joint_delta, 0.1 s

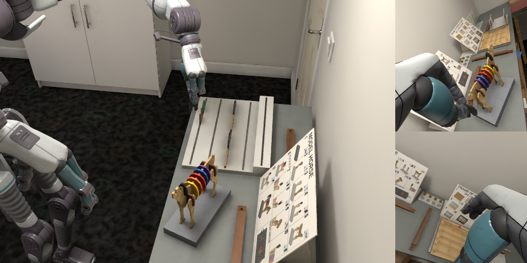R joints 79 78 -41 110 78 -86 28, 599 -478 534, 1 0 -100, 100 0 1, 119, tips 21 -14 152, 30 130 154, 6 130 155. L joints 103 62 -101 110 97 -36 -6, 658 175 310, 7 -17 -98, -62 76 -18, 0, tips 21 -48 153, 25 -68 155, 9 -56 79. Torso joints 559. Base. Camera 1032 -919 1152, -24 72 -65, 95 30 -2

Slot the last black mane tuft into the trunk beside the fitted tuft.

R497501499500501503500500t500500500i500500500m500500500 L475424532449604485361500t502486496i502513495m500501501 B500500500
